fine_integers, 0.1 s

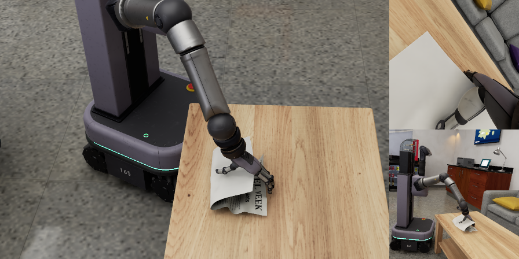R 542 -340 448, -20 -12 -97, 91 35 -23, 81, tips 13 -31 89, 17 110 90, 3 111 91, -10 111 88. Camera 1108 -1379 1699, -42 61 -67, 85 53 -5
54206,-34027,44839,-17105,-24934,3310,8060,1298,-3105,8931,1749,11024,8992,334,11087,9076,-1043,11082,8789

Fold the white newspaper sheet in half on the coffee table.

53548,-34210,44448,-17255,-25349,2632,8060,1229,-3068,8977,1771,10960,9017,325,11024,9057,-1051,11064,8799
